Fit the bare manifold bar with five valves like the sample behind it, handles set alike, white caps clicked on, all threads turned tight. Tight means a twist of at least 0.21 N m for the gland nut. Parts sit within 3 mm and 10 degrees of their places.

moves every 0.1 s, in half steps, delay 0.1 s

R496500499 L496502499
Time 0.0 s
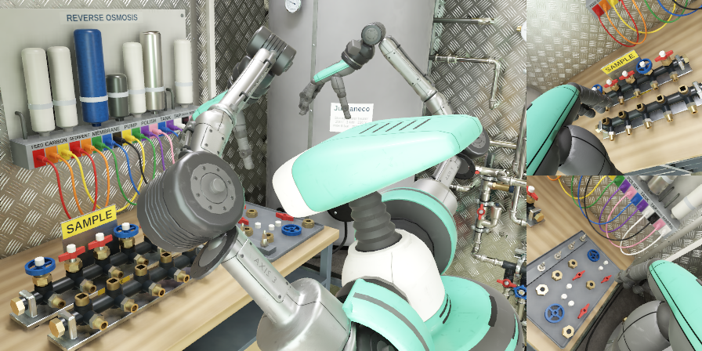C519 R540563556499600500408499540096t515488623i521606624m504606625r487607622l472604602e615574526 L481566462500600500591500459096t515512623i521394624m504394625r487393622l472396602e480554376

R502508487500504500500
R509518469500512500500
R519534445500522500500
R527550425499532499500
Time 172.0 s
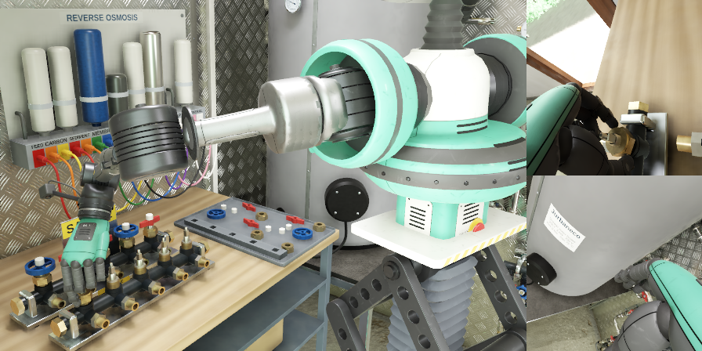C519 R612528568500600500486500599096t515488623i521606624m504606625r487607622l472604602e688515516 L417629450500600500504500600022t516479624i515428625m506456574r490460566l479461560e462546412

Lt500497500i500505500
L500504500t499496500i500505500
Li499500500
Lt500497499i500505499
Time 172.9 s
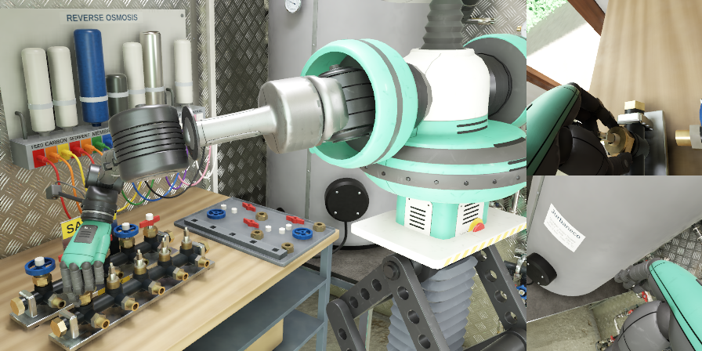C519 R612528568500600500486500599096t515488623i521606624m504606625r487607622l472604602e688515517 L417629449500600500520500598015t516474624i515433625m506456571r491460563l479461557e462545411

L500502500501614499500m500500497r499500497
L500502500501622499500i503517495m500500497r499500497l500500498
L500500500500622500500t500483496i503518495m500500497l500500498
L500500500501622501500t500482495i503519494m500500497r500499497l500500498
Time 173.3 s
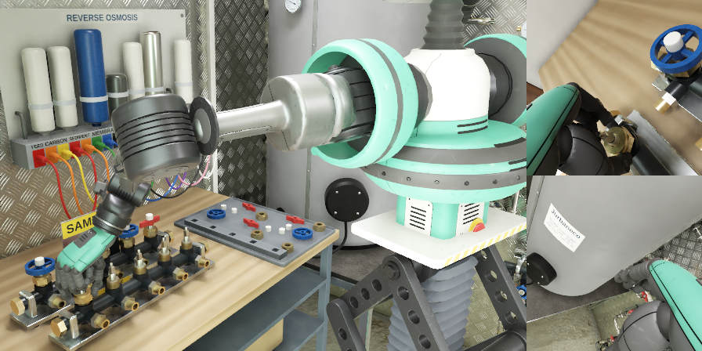C519 R612528568500600500486500599096t515488623i521606624m504606625r487607622l472604602e688515517 L417629449500600500584500554015t516474624i515433625m506456567r490460559l479460554e468540397

L500502500501622499500m500500497l500499498
L500502500501616499500t501482495m500499498e541468451
L500502500501608499500m500499498r500499499l500499499
L500502500503588500500
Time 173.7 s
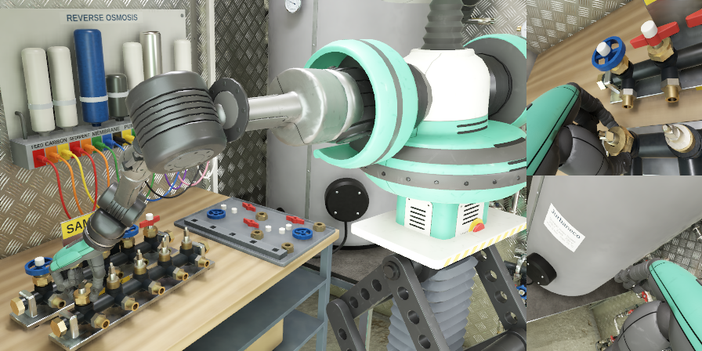C519 R612528568500600500486500599096t515488623i521606624m504606625r487607622l472604602e688515517 L417630450500600499597500474015t516474624i515433625m506455563r490459557l478459552e477532385

L500500500503566500500
L500500500501538501500r499498499l500499499
hold
hold
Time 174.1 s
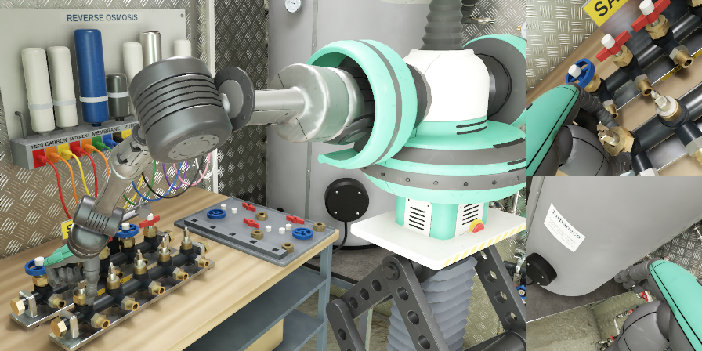C519 R612528568500600500486500599096t515488623i521606624m504606625r487607622l472604602e688515517 L417630450499600500578501438015t516474624i515433625m506455562r490457556l478458551e478528383

L500500500
Lt500486496i502516495
Lt500495499i501506499
Lt500501500i500499500
Lt500501500i500499500
Lt500501500i500498500
Lt500502500i500498500
Lt500505500i500495500m500500501r500501501l500501501
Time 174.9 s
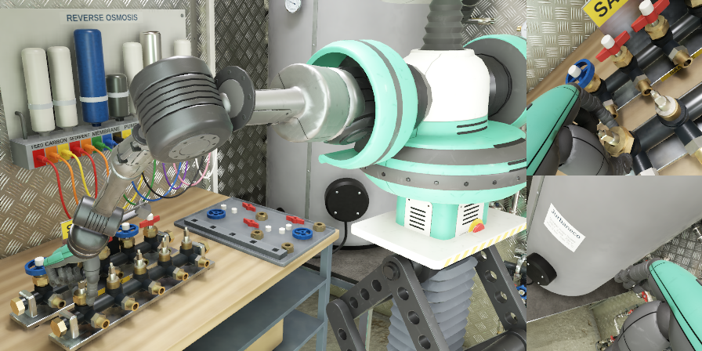C519 R612528568500600500486500599096t515488623i521606624m504606625r487607622l472604602e688515517 L417630450499600500578500438018t516476624i515430625m506455562r489457556l478458551e478528384

Lt500508500i501493500m500501506r500502504l500502503
Lt499506500i500494500l501503504
Li500497500m500501510r500501506l501501505
Lm500499508
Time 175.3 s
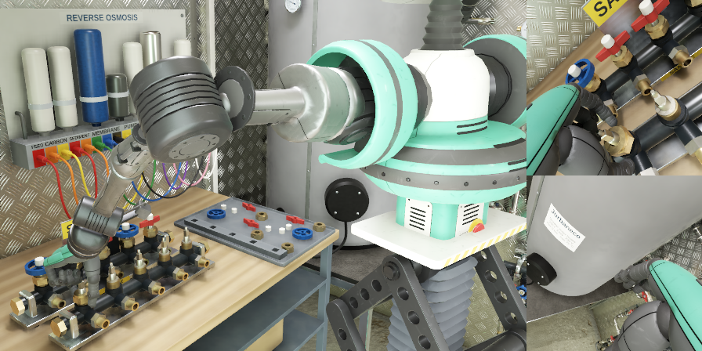C519 R612528568500600500486500599096t515488623i521606624m504606625r487607622l472604602e688515517 L417630450500600500578500438028t515483624i515423625m506456568r490459559l478461554e478528384

L499498501m500499508r500500504l501500502
Lm500499507l500500502
Lr500500502l500500502
L500498500499498499500m499500503
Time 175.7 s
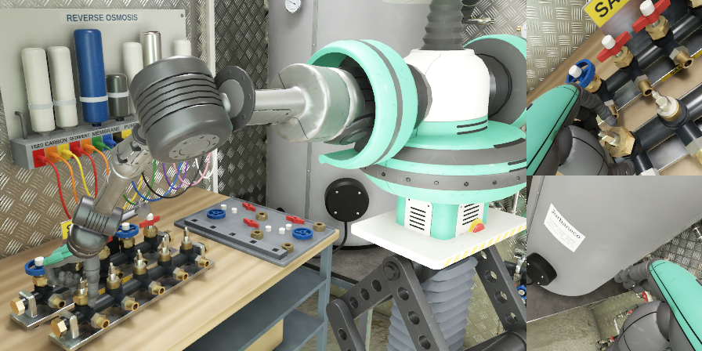C519 R612528568500600500486500599096t515488623i521606624m504606625r487607622l472604602e688515517 L417629450499600500578501438029t515484624i515423625m506456578r490459564l478460558e478528384

L500496500499482499500m499500503r500500501l501500501
L499494499500462500500m500501501r500501501
L497494500500432500500
L499496501500408500500m500501497
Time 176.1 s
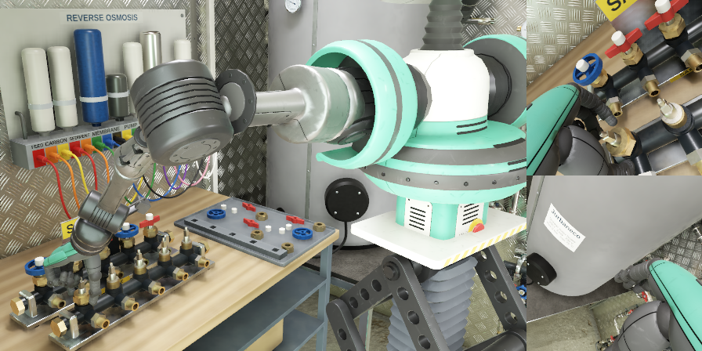C519 R612528568500600500486500599096t515488623i521606624m504606625r487607622l472604602e688515517 L416629449500600500588500453029t515484624i515423625m506456581r490460566l479460559e479529383

L499498501501404501500
L499498501499416501500m500500497
L500500500499446501500m500501498
Lm500500498
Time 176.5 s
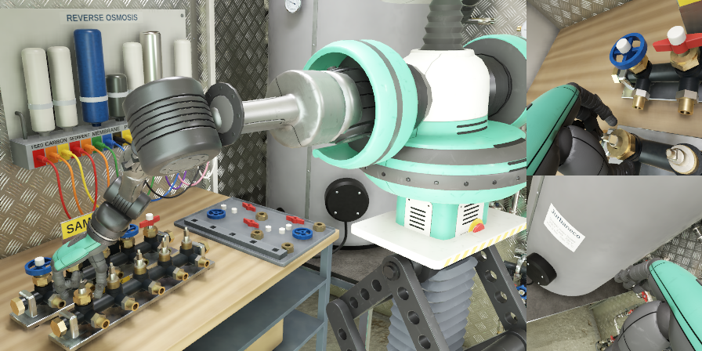C519 R612528568500600500486500599096t515488623i521606624m504606625r487607622l472604602e688515517 L416628450500600500599500512029t515484624i515423625m506457577r490460566l479460559e475534387

Lm500500498
L501498499499500499500
hold
L499500501m500499499
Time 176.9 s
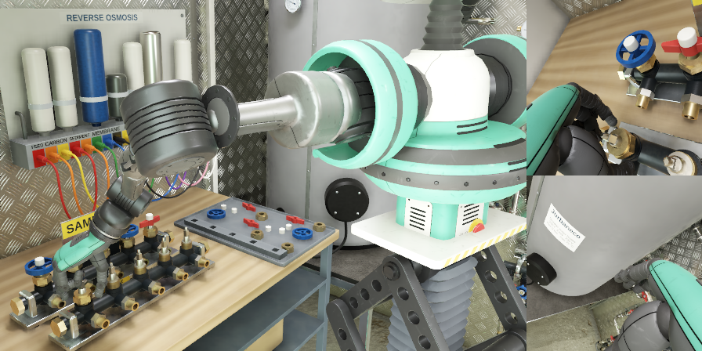C519 R612528568500600500486500599096t515488623i521606624m504606625r487607622l472604602e688515517 L416628449500600500599500517029t515484624i515423625m506457575r490460566l479460559e474535388

hold
Lt500499500i500502500
L501500499t500495500i500505500
L501502499i500505500
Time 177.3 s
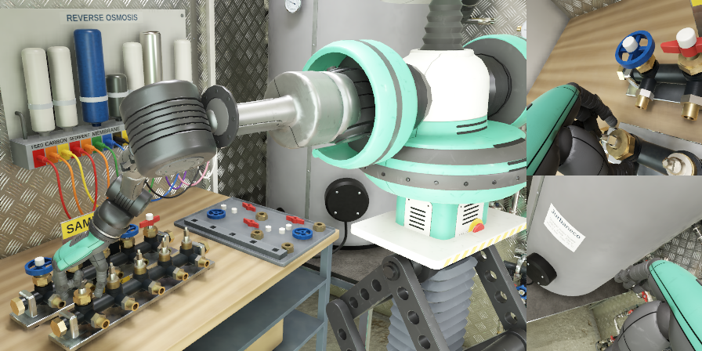C519 R612528568500600500486500599096t515488623i521606624m504606625r487607622l472604602e688515517 L416628450500600500599500517028t515483624i515424625m506456574r490460566l479460559e474535388

Lt500496500i500505500
L500504500t500497500i500505500
L500504500t500497500i500505500
L500504500t500497500i500505500
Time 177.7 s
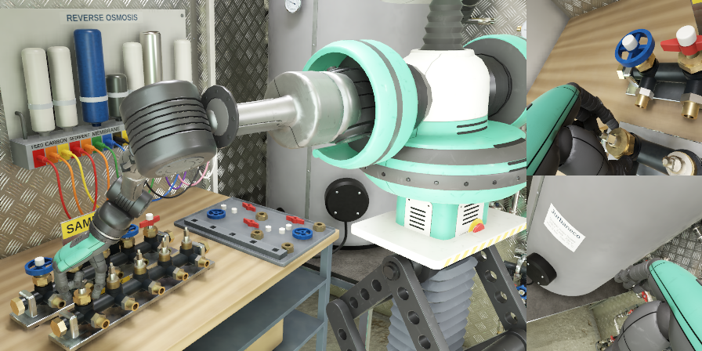C519 R612528568500600500486500599096t515488623i521606624m504606625r487607622l472604602e688515517 L416629450500600500599500517021t515479624i515429625m506456574r490460566l479460559e474535388

L500502500t500501500i500505500
L500502500i500501500
Lt501493499i501507498m500500499
Lt501485497i502514496m500500497r500500497l500500498
L500500500500522500500t502480495i503519493
